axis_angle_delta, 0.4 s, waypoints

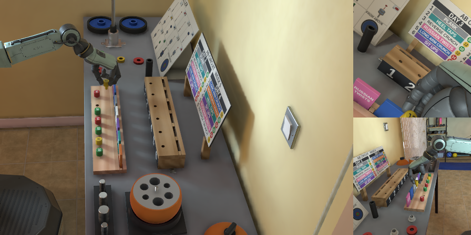R 501 167 137, 4 1 -100, 99 16 4, 16, tips 20 38 148, 31 73 150, 8 72 149, -13 50 69. Base. Camera 695 -1397 1254, 5 77 -63, 100 0 8

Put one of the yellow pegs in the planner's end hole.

position: 8.7 4.7 0.9; rotation: -0.34 0.93 0.11 0.2; gripper: 0.1; thumb: 0.2 1.9 -0.6; index: -0.2 -0.9 -0.3; middle: 0.0 -0.8 -0.3; ring: -0.1 0.1 -0.1
base: 0.0 0.0 0.0
